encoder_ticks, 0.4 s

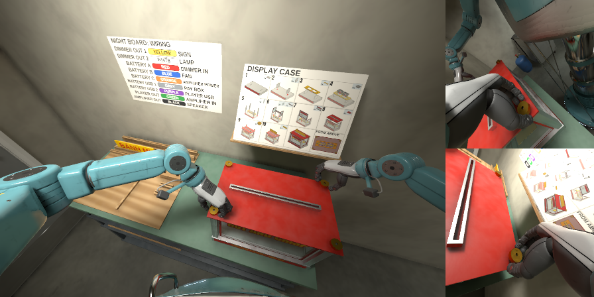R joints 17 68 -29 99 77 -48 -17, 432 -384 292, -1 -1 -100, 85 53 -1, 36, tips 15 21 124, 21 72 125, 4 73 125. L joints 61 32 -83 104 90 -60 -47, 326 29 295, 1 1 -100, 36 93 1, 36, tips 16 -21 124, 21 -72 126, 4 -72 125. Torso joints 564. Base. Head 0 45. Camera 96 0 804, 71 0 -70, 0 -100 0
2245,2821,1721,3175,2926,1500,1854,36,15,21,124,21,72,125,4,73,125,2746,2408,1104,3231,3068,1361,1513,36,16,-21,124,21,-72,126,4,-72,125,564,0,0,2048,2049,2556

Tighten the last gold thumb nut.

2447,2688,1668,2899,3163,1154,1167,36,15,22,124,21,72,125,4,73,125,2578,2460,1207,3433,2571,1348,2204,35,15,-22,124,21,-71,126,4,-71,125,563,0,0,2048,2050,2556
